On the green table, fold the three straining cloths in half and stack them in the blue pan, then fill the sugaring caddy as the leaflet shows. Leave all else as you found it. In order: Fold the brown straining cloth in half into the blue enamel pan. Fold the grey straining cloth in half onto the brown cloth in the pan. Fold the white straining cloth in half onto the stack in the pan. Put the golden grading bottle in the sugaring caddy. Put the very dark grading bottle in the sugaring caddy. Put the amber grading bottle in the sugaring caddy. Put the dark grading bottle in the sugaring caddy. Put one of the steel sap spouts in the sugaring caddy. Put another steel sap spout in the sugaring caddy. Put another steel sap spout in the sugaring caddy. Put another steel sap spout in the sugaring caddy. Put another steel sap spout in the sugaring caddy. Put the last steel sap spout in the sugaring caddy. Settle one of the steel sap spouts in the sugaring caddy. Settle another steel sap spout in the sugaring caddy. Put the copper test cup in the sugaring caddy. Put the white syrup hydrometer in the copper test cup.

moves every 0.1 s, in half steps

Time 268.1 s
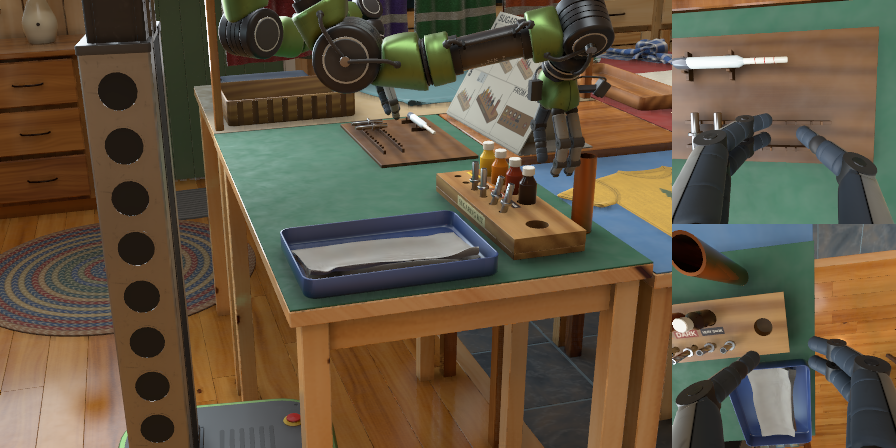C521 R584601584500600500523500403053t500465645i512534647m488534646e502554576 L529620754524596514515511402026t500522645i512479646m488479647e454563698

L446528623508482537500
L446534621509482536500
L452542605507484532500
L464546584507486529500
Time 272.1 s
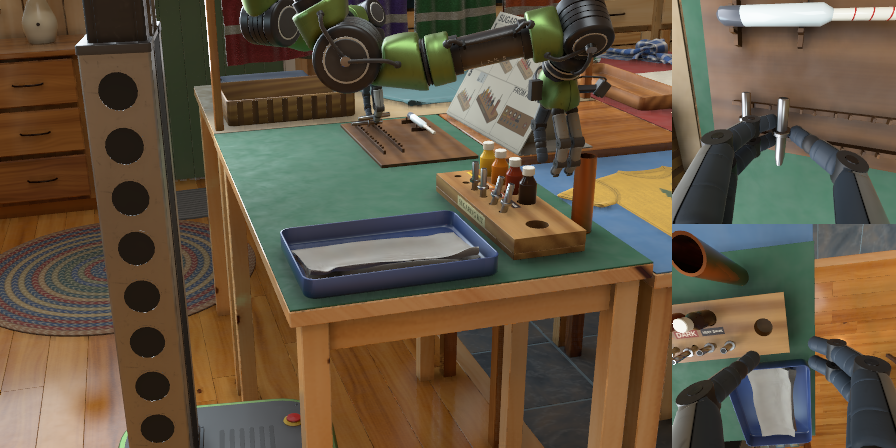C521 R584601585500600500523500403053t500465645i512534647m488534646e502554576 L521626773505598520520519404011t500514644i512485646m488486647e464560712

L533446413491518460500t500490497i500509497m500512496
L543456399491520457500t500488495i500510496m500512495
L551462387491520457500t500487495i500511496m500513495
L555468378491520457500
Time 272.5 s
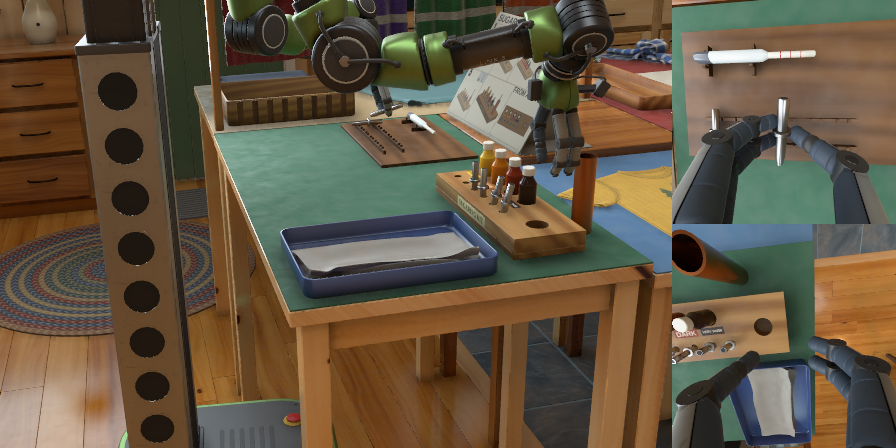C521 R584600584500600500523500403053t500465645i512534647m488534646e502554576 L528620758528595514514511401011t500514644i512486646m488486647e457563702

L556472373491520457500
L551478373491520457500
L545480375491520457500
L536484381491520457500
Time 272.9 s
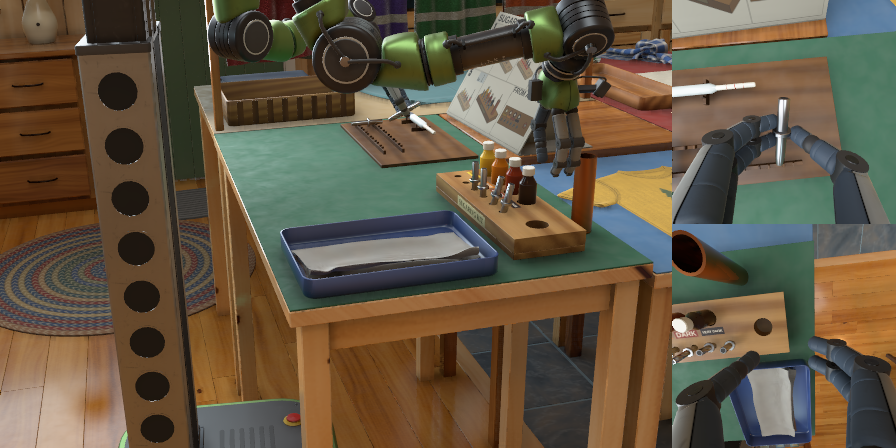C521 R584601584500600500523500403053t500465645i512534647m488534646e502554576 L537616739549587506505504400011t500514644i512486646m488486647e449564692

L530488387489520456500
L526490392489520456500
L524492395489520456500
L523492397491520457500
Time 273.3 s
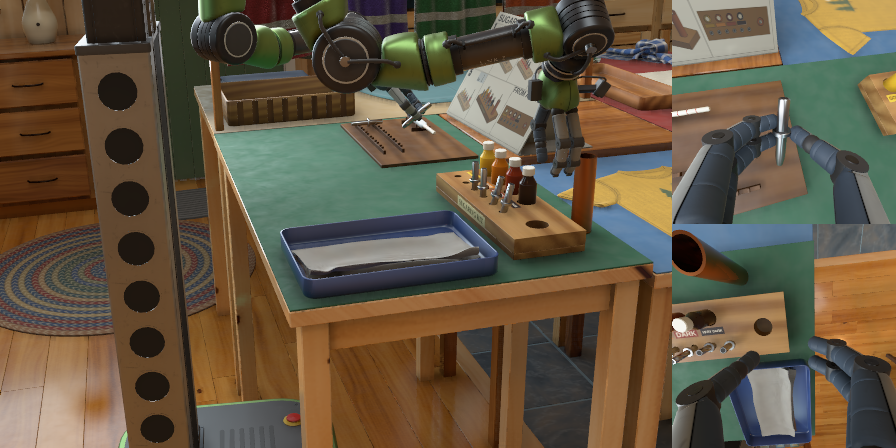C521 R584601584500600500523500403053t500465645i512534647m488534646e502554576 L542614722567574495494499400011t500514644i512486646m488486647e442564685

L523492399491520457500t500488496i500509497m500512495
L523494399491520457500t500490496i500508497m500511495
L522496398491520457500t500491497m500510496
L523496397491520457500t500489496i500509497m500511496
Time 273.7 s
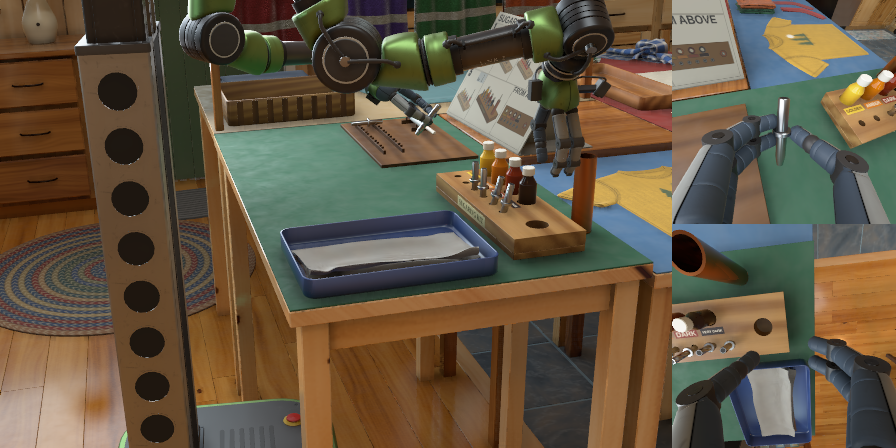C521 R584601584500600500523500403053t500465645i512534647m488534646e502554576 L546613706581557484483496401011t500515645i512486646m488487647e437563682

L522498394491520457500t500487495i500510496m500513495
L524498388491520457500i500511496
L525502383491520457500t500487494
L526504374491520457500
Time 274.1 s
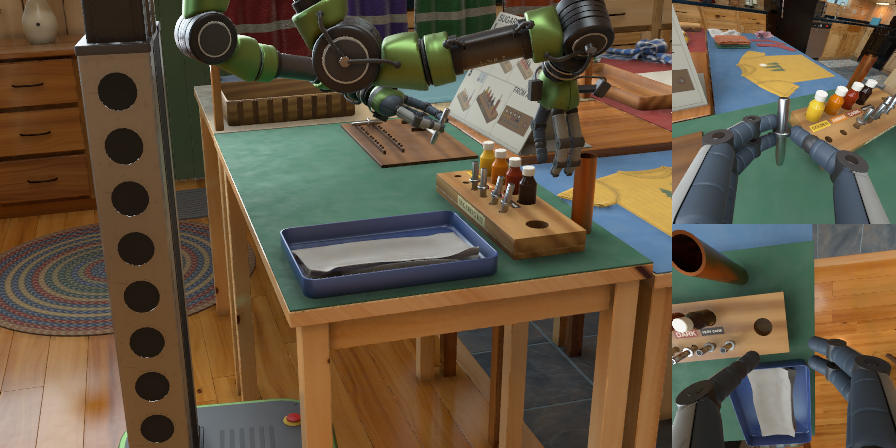C521 R584601584500600500523500403053t500465645i512534647m488534646e502554576 L550613688589536473472497404011t500514644i512486646m488486647e433563683

L528508368490520459500
L528510364490520459500
L528512364491520460500
L525516376493518461500
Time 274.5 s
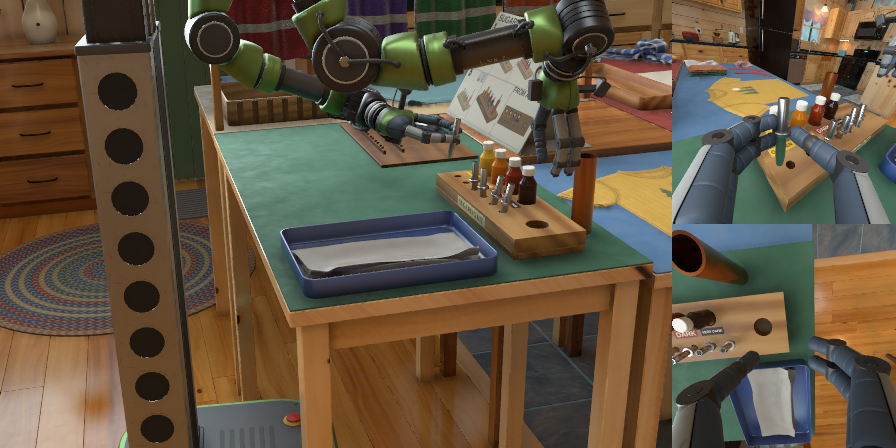C521 R584601584500600500523500403053t500465645i512534647m488534646e502554576 L554614670592517464463498407011t500514644i512486646m488486647e436563687

L521518395492516465500
L516524421494514474500
L513528446496510481500
L507526468t500490496i500509496m500512495
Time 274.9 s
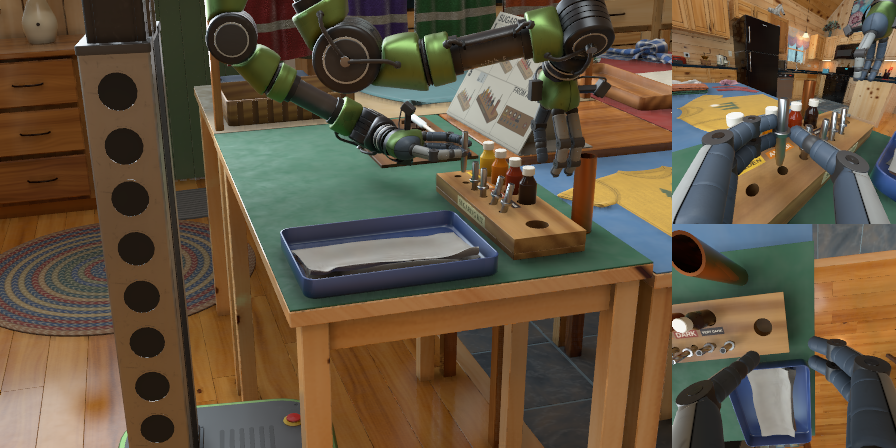C521 R584601584500600500523500403053t500465645i512534647m488534646e502554576 L558617655590500456456502410011t500514644i512486646m488486647e445564690

L503522485t500492497i500507497m500510496
hold
L498508499i500507498
L498502499
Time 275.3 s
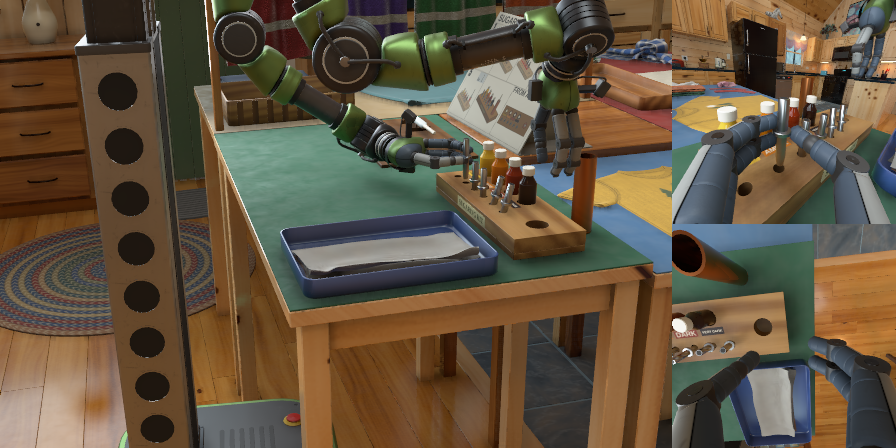C521 R584601584500600500523500403053t500465645i512534647m488534646e502554576 L558620653590499456456503410012t500515644i512485646m488486647e449564690

hold
hold
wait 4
L498498503
hold
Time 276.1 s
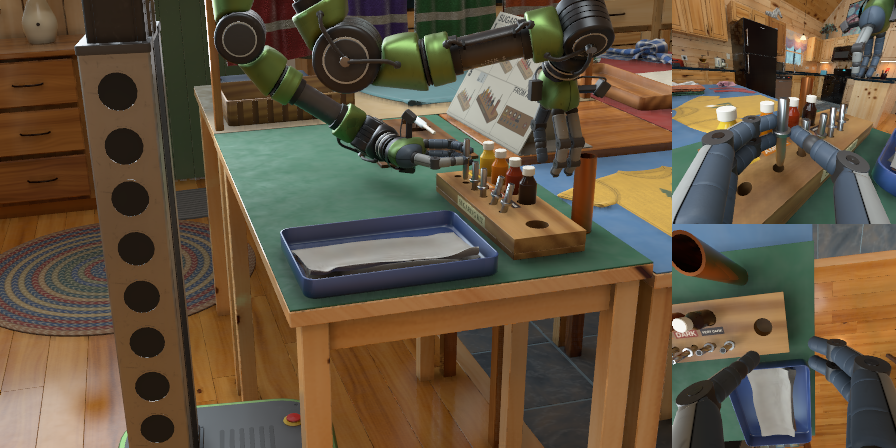C521 R584601584500600500523500403053t500465645i512534647m488534646e502554576 L558620653590499455455503410012t500515644i512485646m488486647e450564690

hold
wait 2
L498500499501500498500
L500502500502500497500
L500506500503500495500
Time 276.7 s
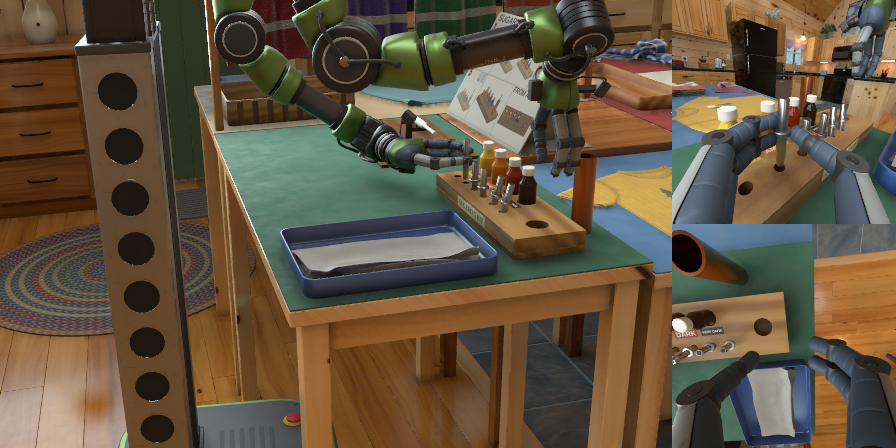C521 R584601584500600500523500403053t500465645i512534647m488534646e502554576 L558620653590499455456504411012t500515644i512485646m488486647e450564690

L501510503
L499512502
L499514502
L497514501
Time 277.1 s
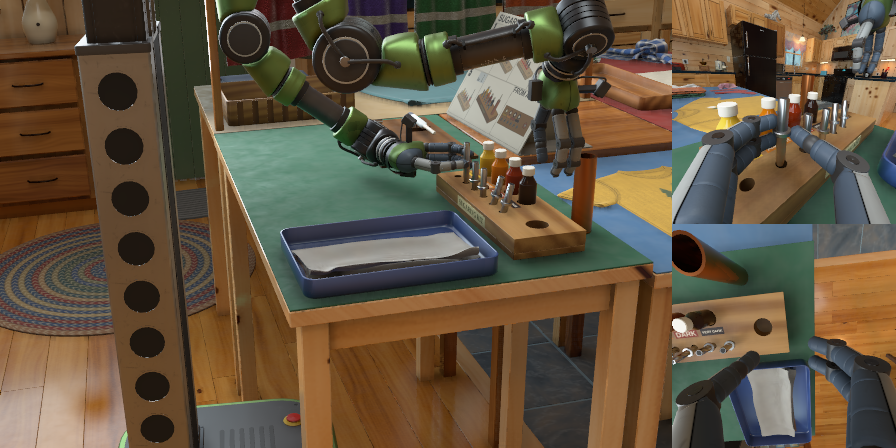C521 R584601584500600500523500403053t500465645i512534647m488534646e502554576 L558622654590498455456505411012t500515644i512485646m488486647e452564691

L498514499
L498514499
L498514499
L497514501
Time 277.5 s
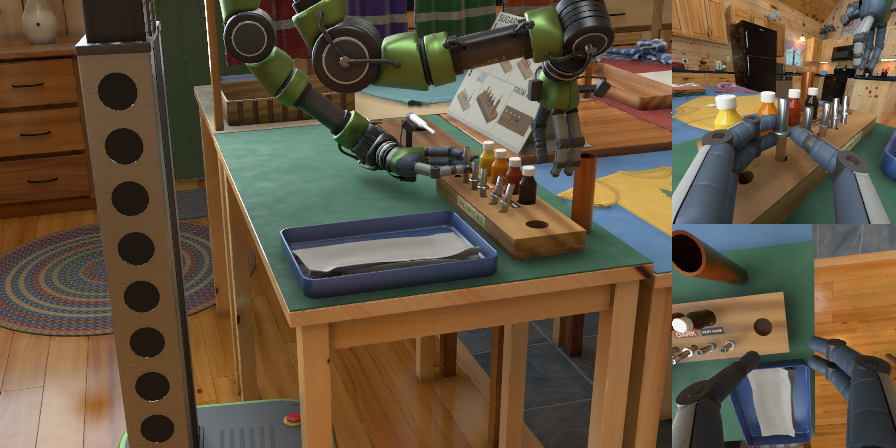C521 R584601584500600500523500403053t500465645i512534647m488534646e502554576 L558624654589498455456505411012t500515644i512485646m488486647e454564691

L497516501
L499514502
L499512502
L499508502
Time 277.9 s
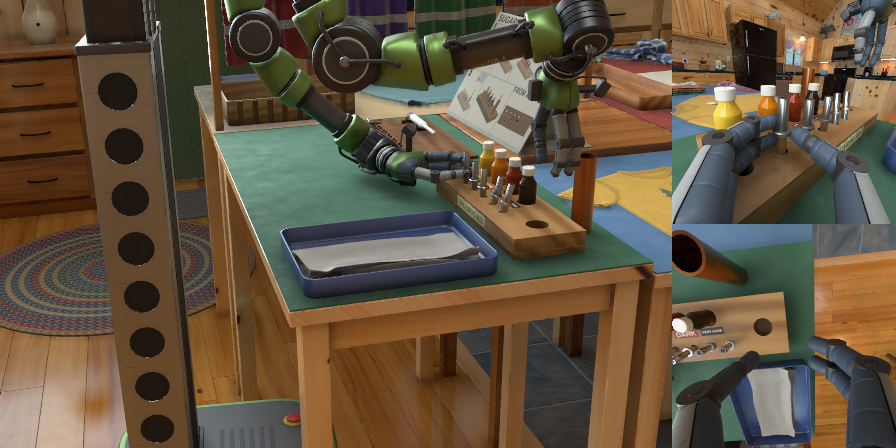C521 R584601584500600500523500403053t500465645i512534647m488534646e502554576 L558627654590498455456505411012t500515644i512485646m488486647e457564691

L497508501
L497506501
L498506499
hold
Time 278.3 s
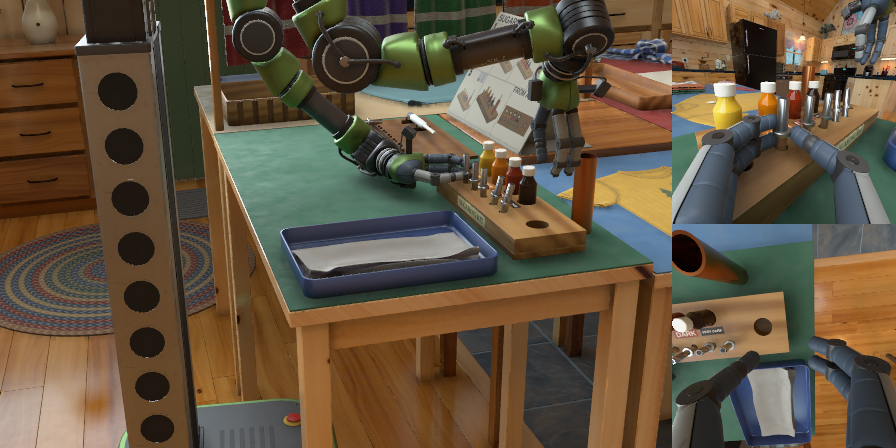C521 R584601584500600500523500403053t500465645i512534647m488534646e502554576 L558628654590498455456505411012t500515644i512485646m488487647e458563691

L497504501t500490497i500509497m500511496
L497498501t500488496i500511496m500513495
hold
hold
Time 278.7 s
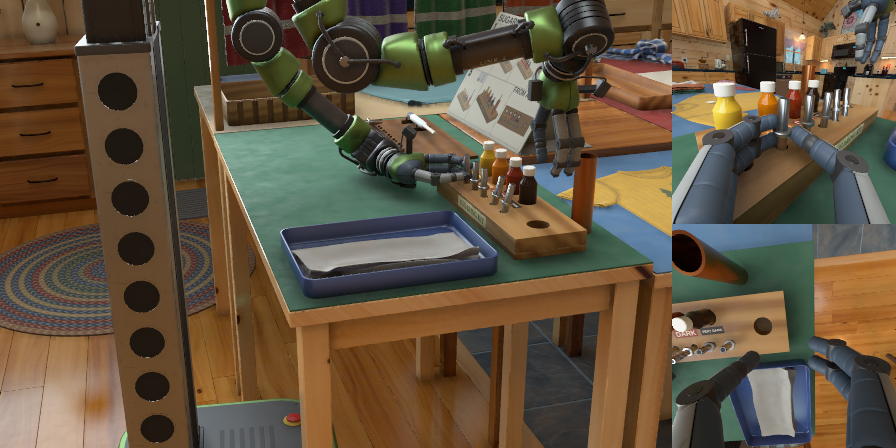C521 R584601584500600500523500403053t500465645i512534647m488534646e502554576 L558628654589499455455506411011t500515645i512486646m488487646e458563691

hold
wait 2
Lt500492497i500507498m500508497
Lt500498499i500502499m500502499
Lt500501500i500499500m500499500
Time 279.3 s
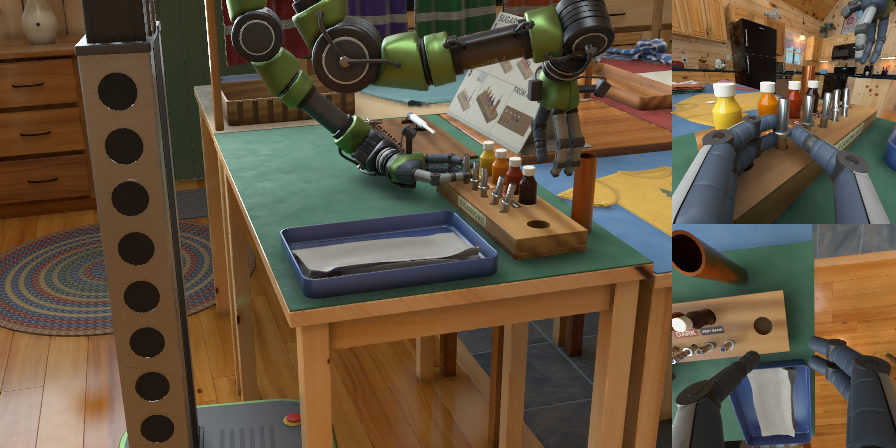C521 R584601584500600500523500403053t500465645i512534647m488534646e502554576 L558628654589498455456505411012t500515645i512486646m488487647e458563691

Lt500502500i500498500m500498500
Li500498500m500498500
Lt500501500
hold
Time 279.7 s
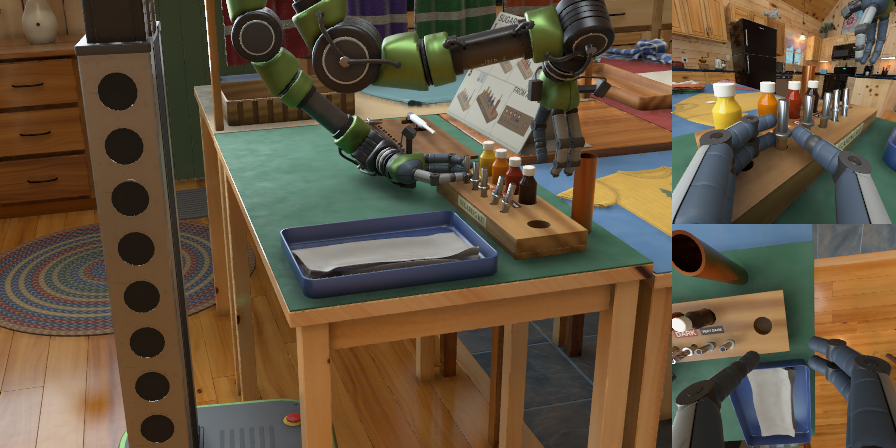C521 R584601584500600500523500403053t500465645i512534647m488534646e502554576 L558628654589498455456505411016t500517645i512484646m488484647e458563691

Lt500499500
hold
hold
hold
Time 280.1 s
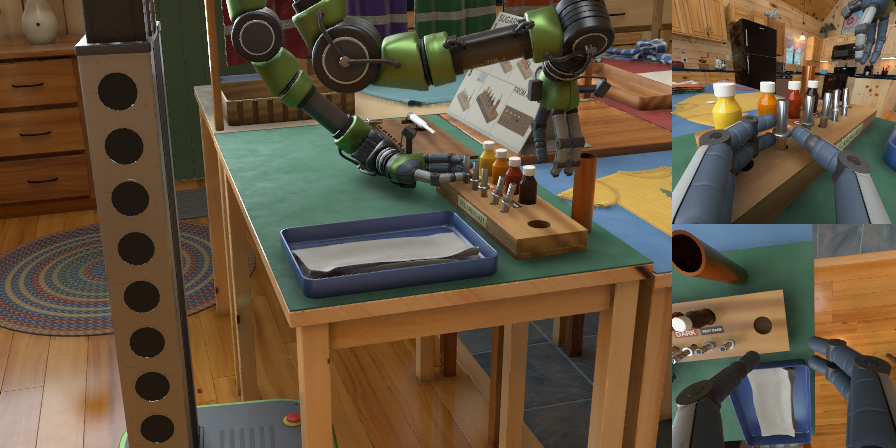C521 R584601584500600500523500403053t500465645i512534647m488534646e502554576 L558628654589498455456505411016t500517645i512483646m488484647e458563691

hold
hold
Lt500503500i500498500m500497500
L497496501i500497500m500495499
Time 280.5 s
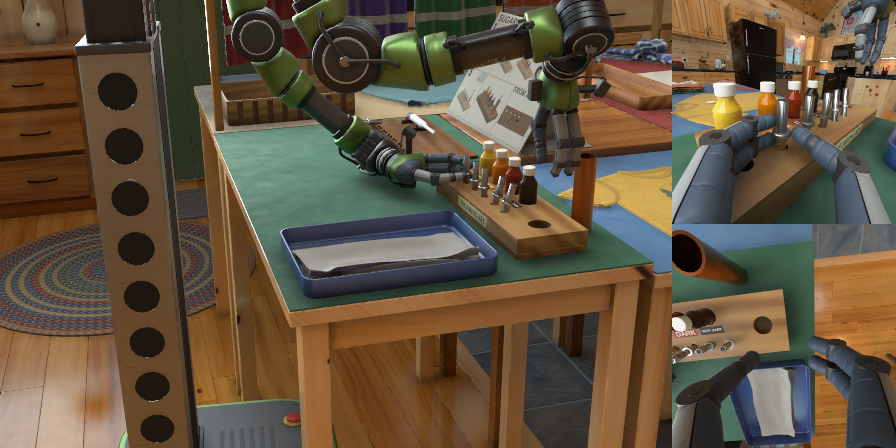C521 R584601584500600500523500403053t500465645i512534647m488534646e502554576 L558628654589498455456505411017t500517645i512483646m488484647e458563691

Lt500506500i500495500m500492499
L495496504
L488496506t500504500i500497500m500495500
L480492511i500498500m500499500
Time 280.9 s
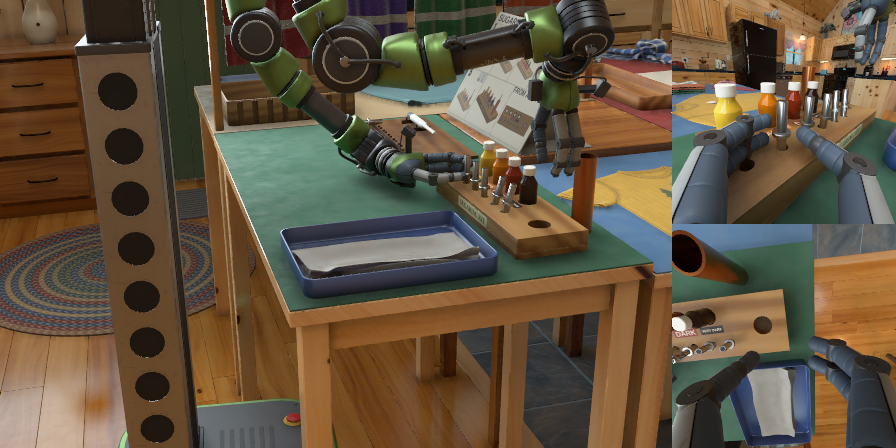C521 R584601584500600500523500403053t500465645i512534647m488534646e502554576 L558627654590498455456505411028t500523645i512478646m488476646e457563691

L468482514
L459470525502500501500i500500501m500502501
L458456551502494511500t500498499i500503499m500501500
L465448578506488523500t500499501i500501500m500502501
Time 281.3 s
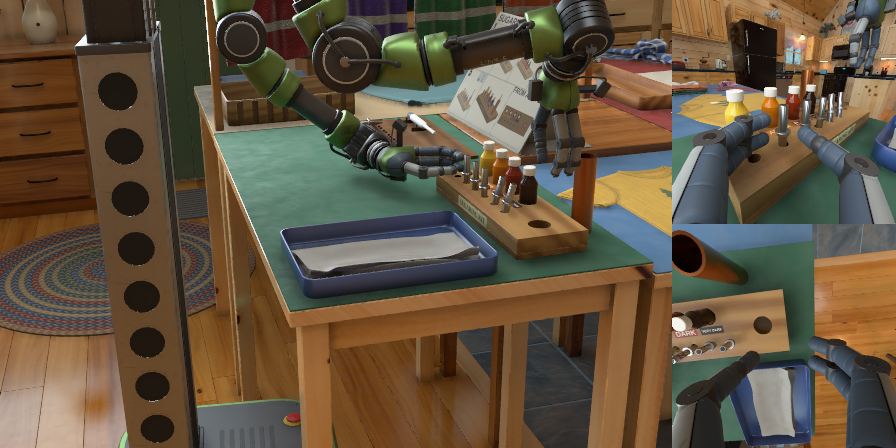C521 R584601584500600500523500403053t500465645i512534647m488534646e502554576 L553624657590500456456505411029t500523645i512478647m488477646e448564690

L471448602506484533500t500498500i500503499m500502500
L476456612507482539500t500494499i500505499m500505499
L479466615507480539500t500500501i500499500m500501500
L483476610509478540500t500502500
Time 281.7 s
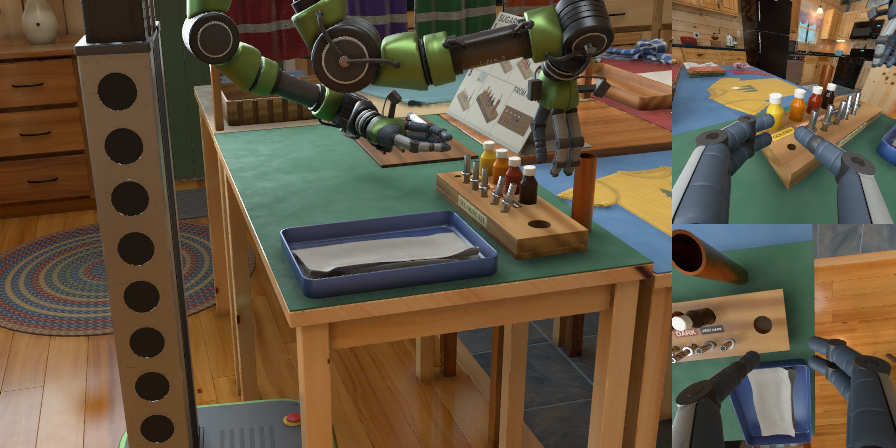C521 R584600584500600500523500403053t500465645i512534647m488534646e502554576 L549617674591518463463501407022t500520645i512481646m488480646e435563686

L486480605509478540500t500503501i500497501
L488484599508478542500
L487486596508478542500
L487486596508480542500
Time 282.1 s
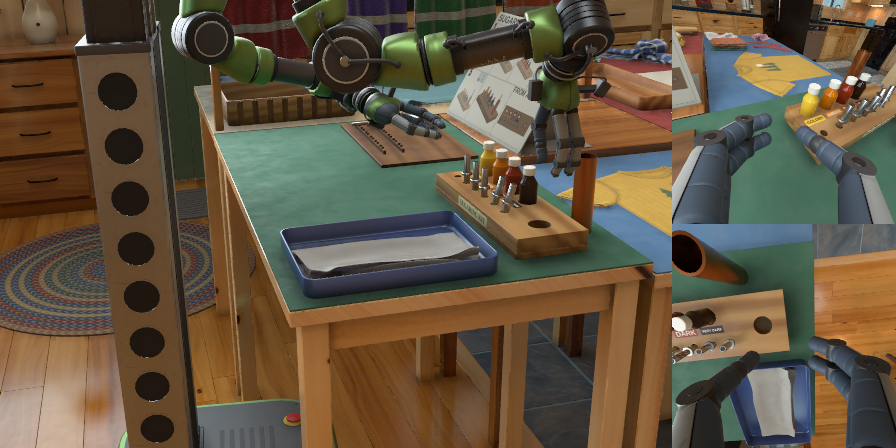C521 R584601584500600500523500403053t500465645i512534647m488534646e502554576 L547615689588539475473498404027t500523646i512478647m488479647e432562682

L487488596509480540500
L486490597509480540500
L484492601509480540500
L480494603508478542500
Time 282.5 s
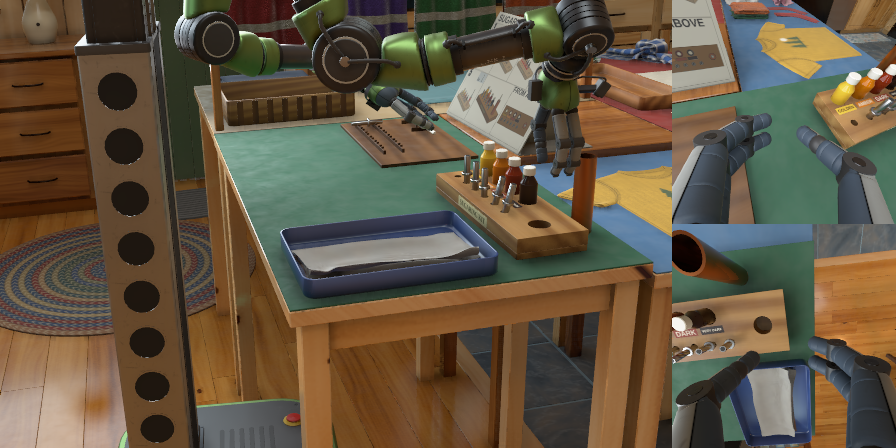C521 R584601584500600500523500403053t500465645i512534647m488534646e502554576 L545614704580558486484498401027t500523646i512478647m488479647e435563681

L477494608508478542500
L473496613508480542500
L468500617508480542500
L465502621509480540500
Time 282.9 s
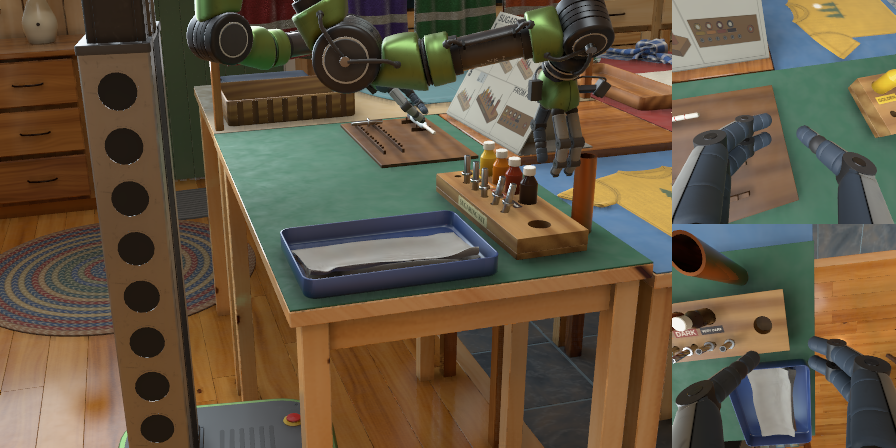C521 R584601584500600500523500403053t500465645i512534647m488534646e502554576 L542614721566575496495499400027t500523646i512478647m488479647e441564685

L460506625510480541500
L457510629510480541500
L455512629509480543500
L454514631508480542500
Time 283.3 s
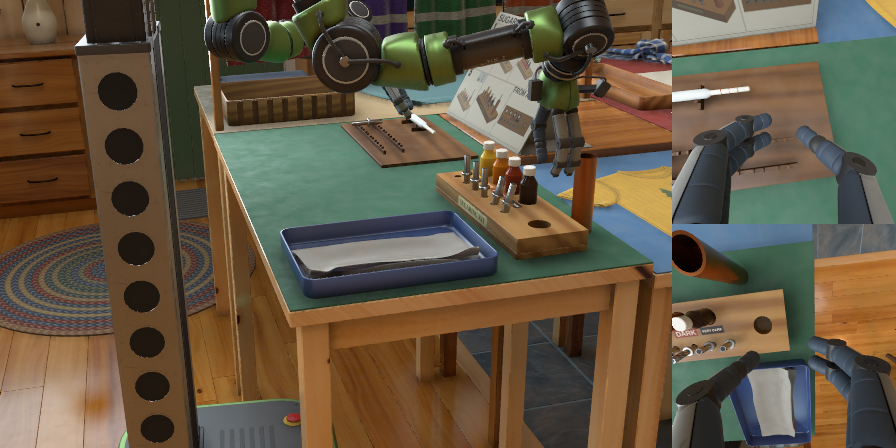C521 R584601584500600500523500403053t500465645i512534647m488534646e502554576 L535616741549587506505504400027t500523646i512478647m488479647e449564692

L452516630508480542500
L450518628508480542500
L451520627508480542500
L451522624509480540500
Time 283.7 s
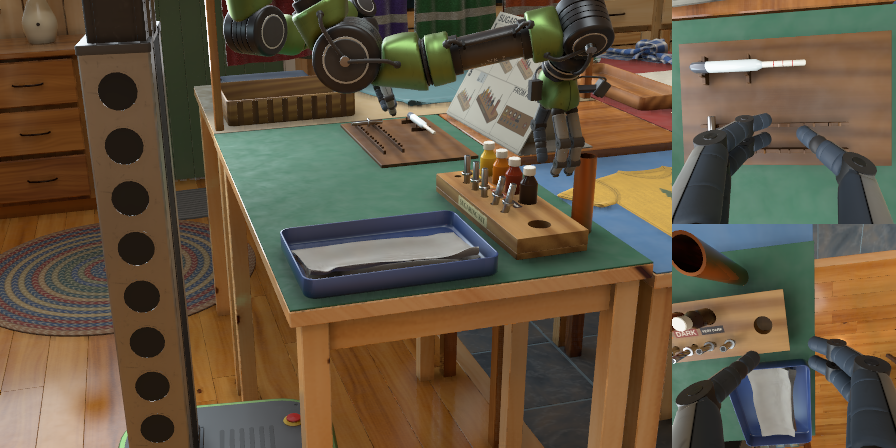C521 R584601584500600500523500403053t500465645i512534647m488534646e502554576 L528619761528595513513510401027t500523646i512478647m488479647e457563703

L448528625510482538500
L446534621508482537500
L452542605508484535500
L464546584507486529500
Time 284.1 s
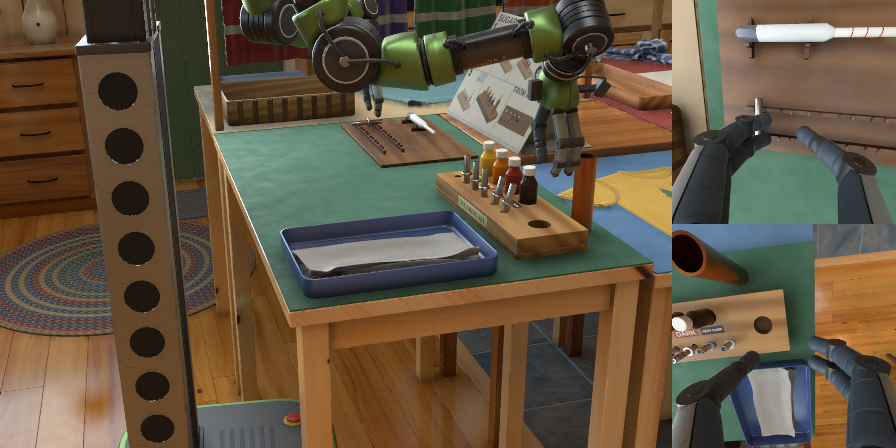C521 R584601585500600500523500403053t500465645i512534647m488534646e502554576 L520624780507598519520517404027t500523646i512478647m488479647e464559715

L476548556507490522500
L486546534504494515500
L490538518
L494528508
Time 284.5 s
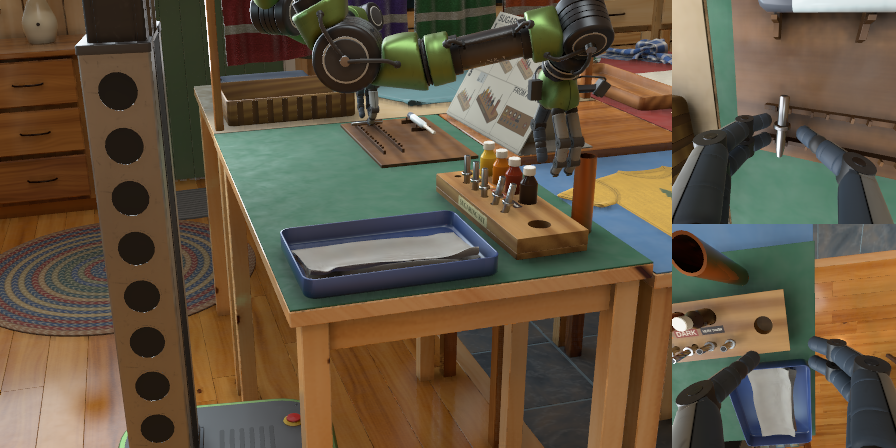C521 R584600585500600500523500403053t500465645i512534647m488534646e502554576 L517632788496598521522522405027t500523646i512478647m488479647e468556722

L496518502
L498512499
hold
hold
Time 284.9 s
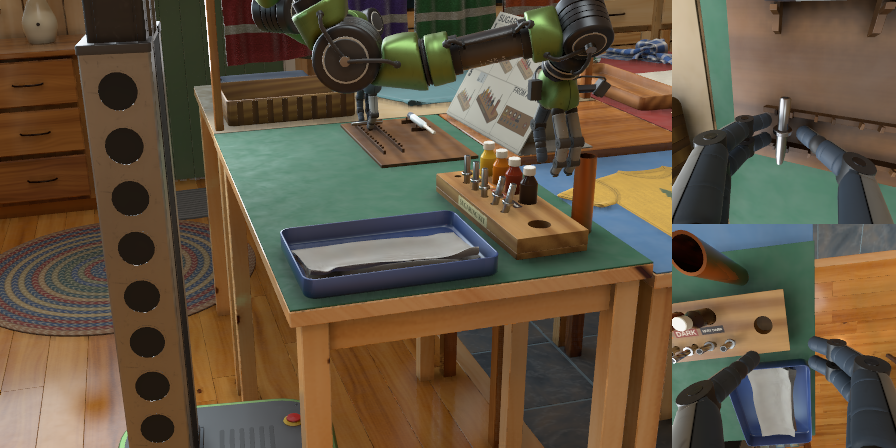C521 R584600585500600500523500403053t500465645i512534647m488534646e502554576 L517635788495598522522522405027t500523646i512478647m488479647e469556723

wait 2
L498500499
Lt500495500i500505500m500504500
Lm500505500
Lt500495500i500505500m500505500
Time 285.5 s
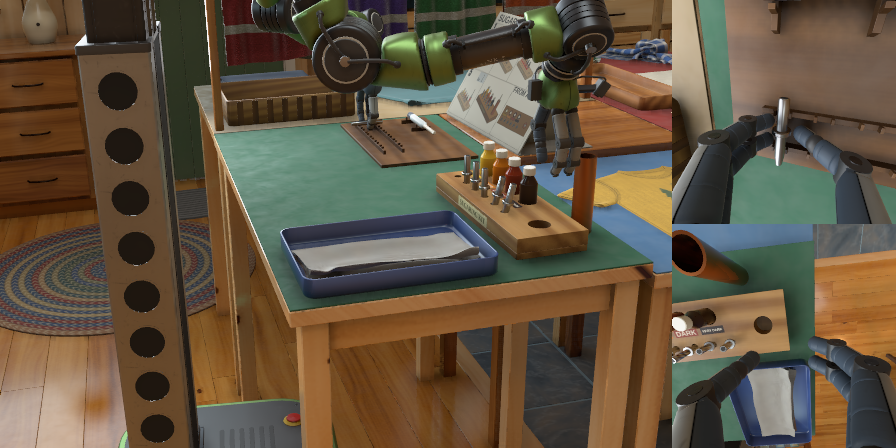C521 R584601585500600500523500403053t500465645i512534647m488534646e502554576 L517635788495598522522522405019t500519646i512482647m488482647e469556723

L500498500t500495500i500506500m500505500
Lt500495500i500501500m500505500
Lt500495500m500505500
L499498497t500497499i500504499m500503499
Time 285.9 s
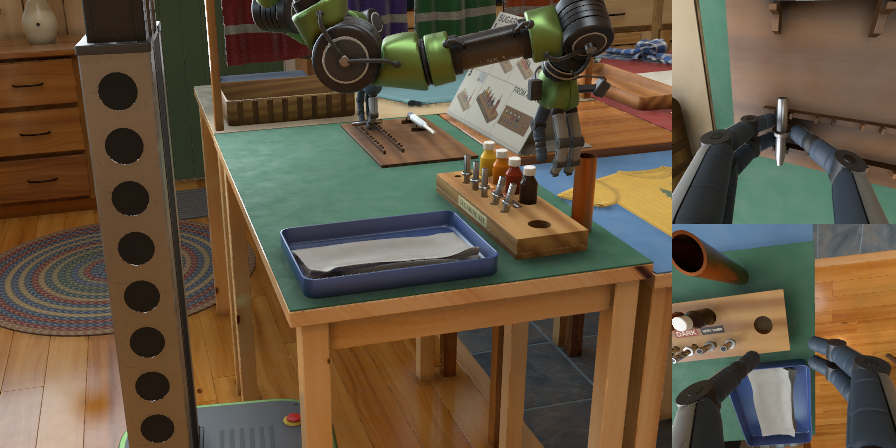C521 R584600585500600500523500403053t500465645i512534647m488534646e502554576 L517635789495598522522522405014t500515646i512483647m488485647e469555723

Lt500492496i500510497m500507497
Lt500489495i500512496m500509496
Lt500489495m500510496
Lt500488495i500512496m500511496
Lt500487494i500513495m500512495
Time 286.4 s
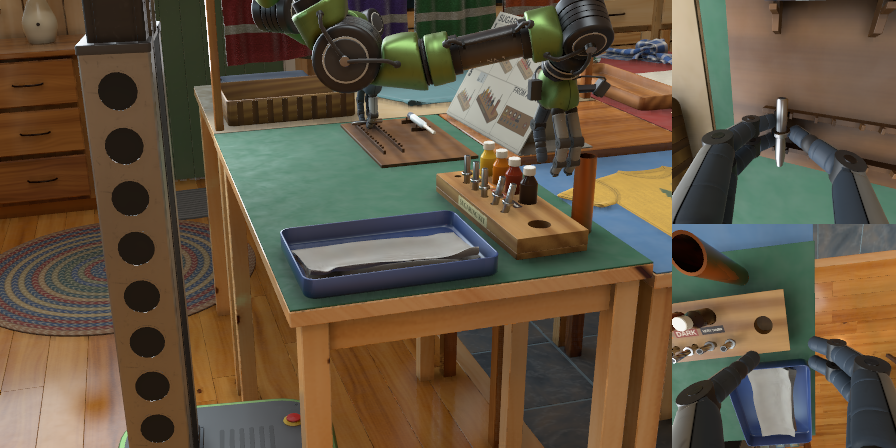C521 R584600585500600500523500403053t500465645i512534647m488534646e502554576 L517635789495598522522522405011t500513645i512484647m488486647e469555723

Li500514495m500513495
Lt500487494
hold
hold
L499478494499500497500
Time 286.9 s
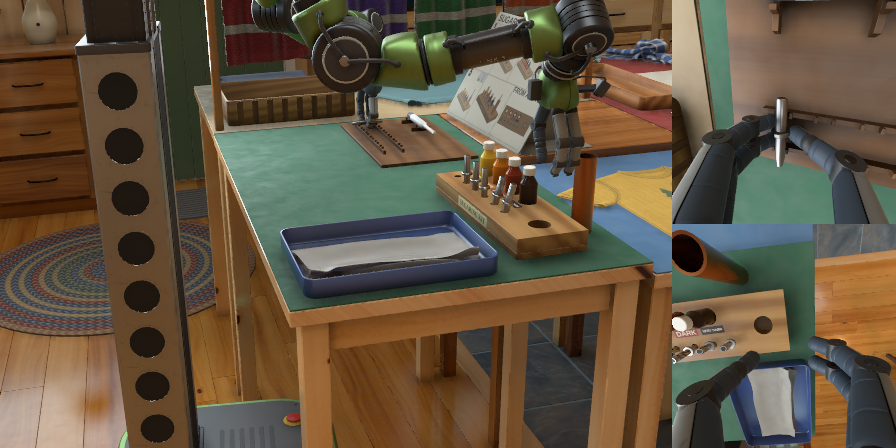C521 R584600585500600500523500403053t500465645i512534647m488534646e502554576 L517635789495597522522522405011t500513645i512485647m488486647e469556723

L501456488499502494500
L508438471497508483500
L514432451495514472500t500491497i500509497m500509497
L524436429493518464500
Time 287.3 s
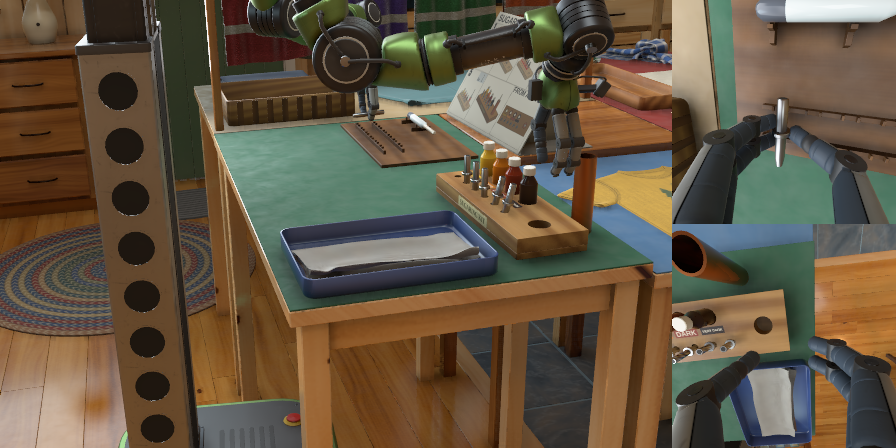C521 R584601585500600500523500403053t500465645i512534647m488534646e502554576 L518628785503598521521520404011t500514645i512485647m488486647e466558719

L533446413491518460500t500490496i500510496m500510496
L544456397490520459500t500487494i500511495m500511495
L551462387491520457500t500486494i500512495m500512495
L555468378491520457500
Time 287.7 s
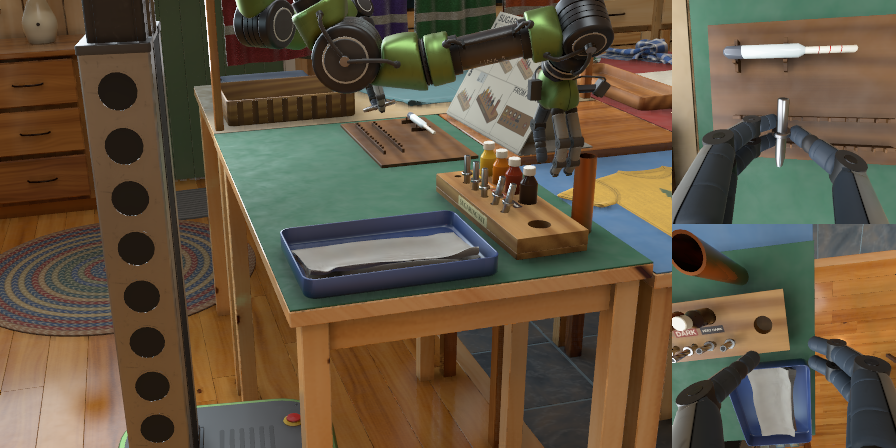C521 R584600584500600500523500403053t500465645i512534647m488534646e502554576 L525620771525596515514511402011t500514645i512486646m488486646e460561709

L556472373491520457500
L551476373491520457500
L545480375491520457500
L537484380491520457500
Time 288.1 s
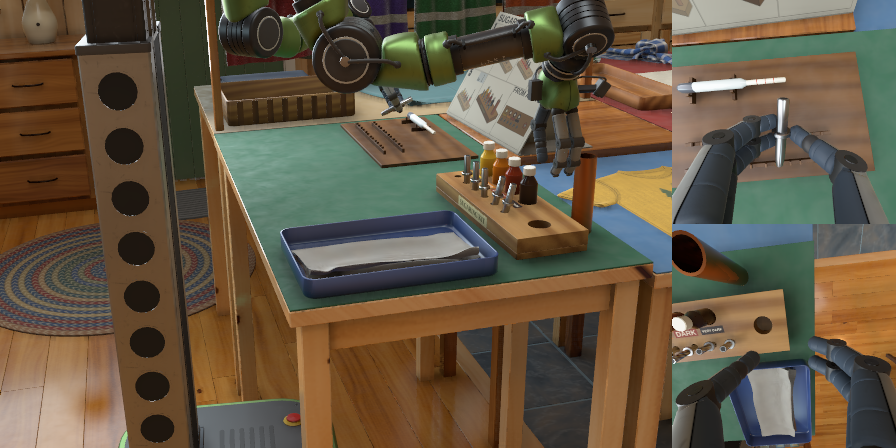C521 R584601584500600500523500403053t500465645i512534647m488534646e502554576 L534616752547588507506504400011t500514645i512486646m488486646e453564698

L531488385491520457500
L526490392491520457500
L524490395491520457500
L524490398491520457500t500489495i500510496m500510496
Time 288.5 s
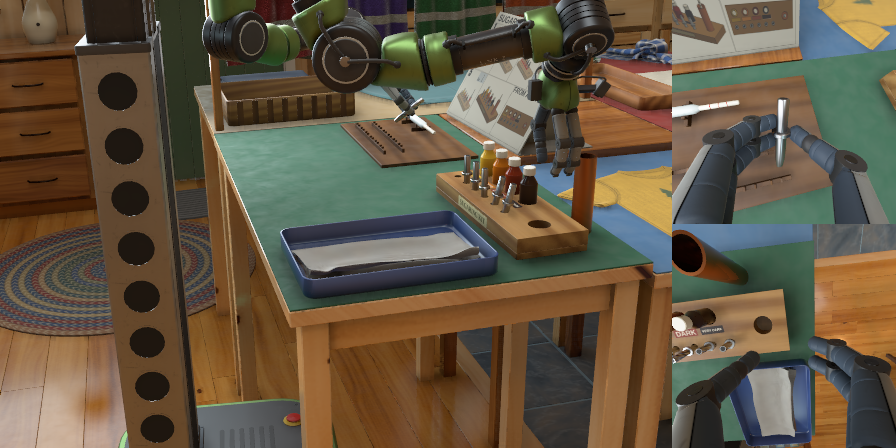C521 R584601584500600500523500403053t500465645i512534647m488534646e502554576 L539615734565576497495499400011t500514645i512486646m488486646e446564689

L523492399489520456500t500491496i500508497m500509496
L523494399489520456500
L522496398491520457500m500508497
L523496397491520457500
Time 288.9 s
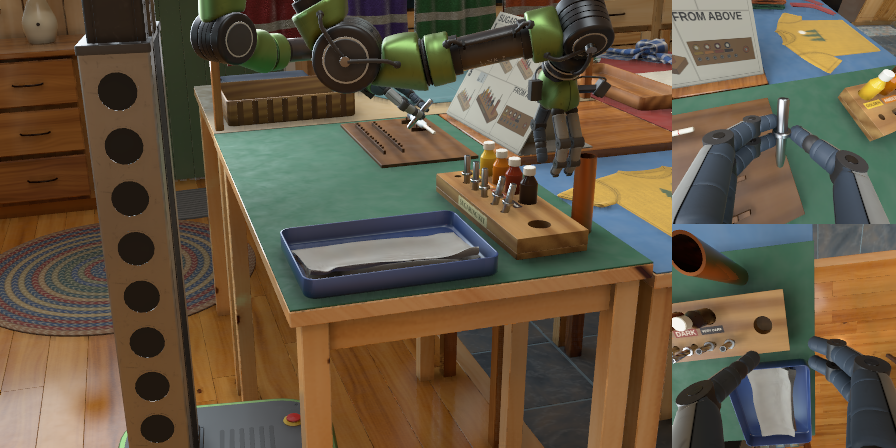C521 R584601584500600500523500403053t500465645i512534647m488534646e502554576 L543613718580559485484496401011t500514645i512486646m488487646e441564684

L523498392491520457500t500489496i500509497m500509497
L524500388491520457500
L525502383491520457500t500488495i500510496m500510496
L525504376491520457500t500487495i500511496m500512496
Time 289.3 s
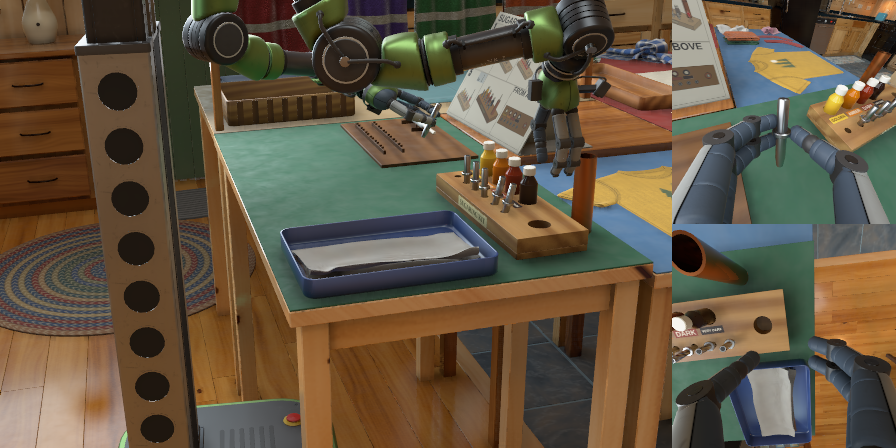C521 R584601584500600500523500403053t500465645i512534647m488534646e502554576 L547613703588541475475496403011t500514645i512486646m488486646e438563683

L528506368491520457500t500486494m500512495
L528510364491520457500i500512496
L528512364491520460500
L526516377492518463500
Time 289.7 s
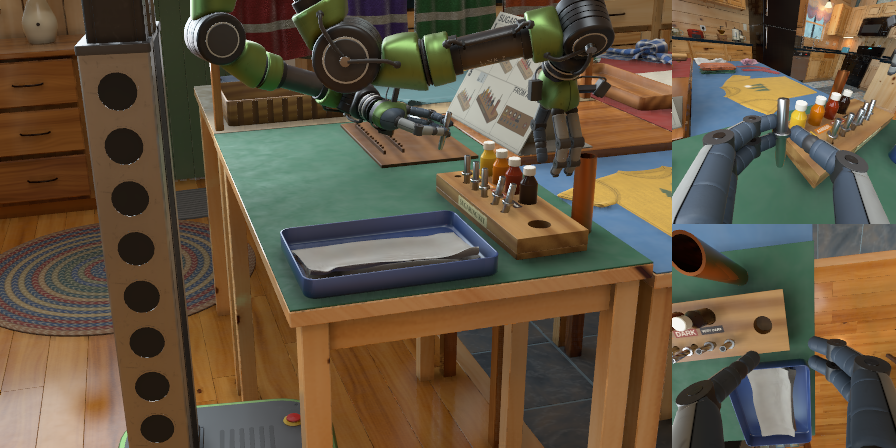C521 R584601584500600500523500403053t500465645i512534647m488534646e502554576 L551613683591520465464499407011t500514645i512486646m488487646e438563686

L521518395492516465500
L517524422494512474500
L513528446496510481500
L507528468
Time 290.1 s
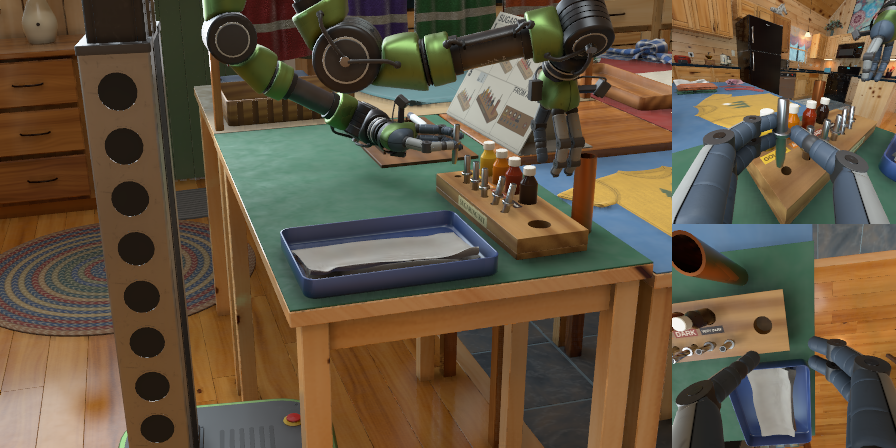C521 R584601584500600500523500403053t500465645i512534647m488534646e502554576 L555617666590501457457502410011t500514645i512486646m488487646e445564690

L504522483t500491497i500508497m500508497
hold
L499506497
hold
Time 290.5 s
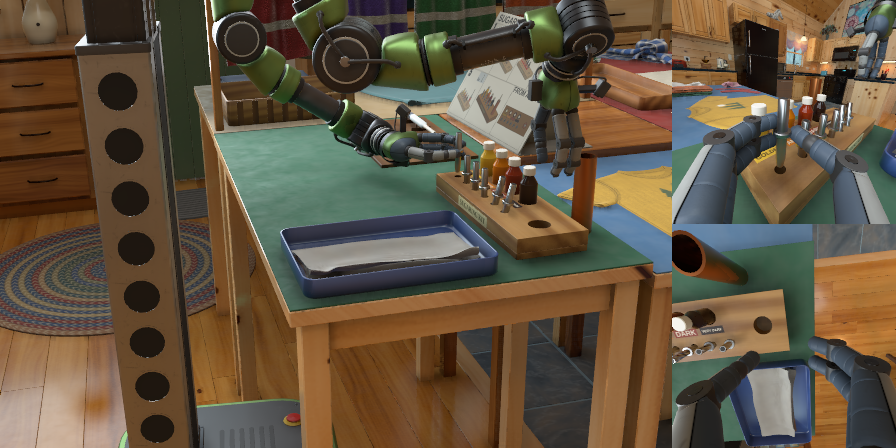C521 R584601584500600500523500403053t500465645i512534647m488534646e502554576 L556619664589499455455503411011t500515645i512486646m488487646e449564691

hold
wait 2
L499502502499500497500
L499504502501500496500
L500508500
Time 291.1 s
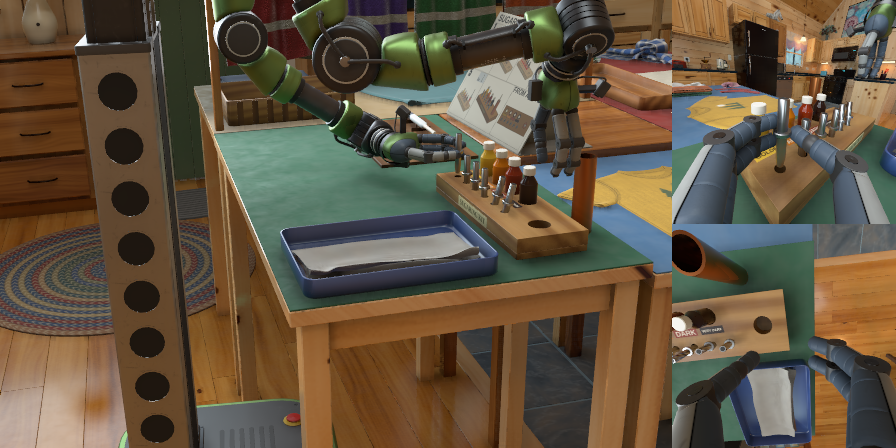C521 R584601584500600500523500403053t500465645i512534647m488534646e502554576 L556620664589498455455503411011t500515645i512486646m488487646e450564691

L500510500
L500512500
L499514502
L497514501
